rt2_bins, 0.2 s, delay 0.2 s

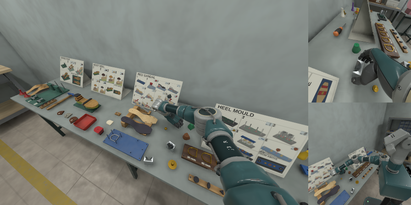R 629 -212 49, 33 -28 -90, -67 -74 -1, 68, tips 15 5 125, 21 88 125, 4 88 126, -12 88 122, -28 90 109. Base. Camera 139 -9 672, 75 -5 -66, -7 -100 0

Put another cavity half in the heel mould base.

0 128 128 128 128 128 128 103 128 129 128 128 126 128 128 126 128 128 126 128 128 127 128 128 128 128
